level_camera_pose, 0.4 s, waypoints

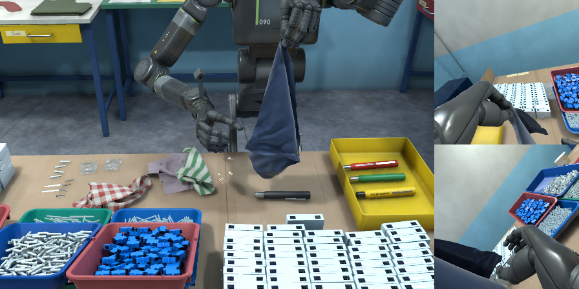R 29 594 1001, 80 -1 -60, -60 0 -80, 42, tips 15 18 124, 21 76 125, 4 75 125, -12 76 122, -28 78 109. L 151 354 994, -24 92 -29, -41 18 89, 0, tips 15 -42 125, 21 -51 126, 4 -50 125, -13 -47 121, -28 -49 110. Base. Camera 808, -1 53 85, 100 1 0
R507648500580499440440500420042t500500500i500500500m500500500r500500500l500500500 L538588498476592471459518589000t500500500i500500500m500500500r500500500l500500500 B500500500

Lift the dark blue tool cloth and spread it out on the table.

R512648495586504449449500414031t501506499i500496499m500497500r500497500l500497500 Lt503481492i499513495m500503498r500499500
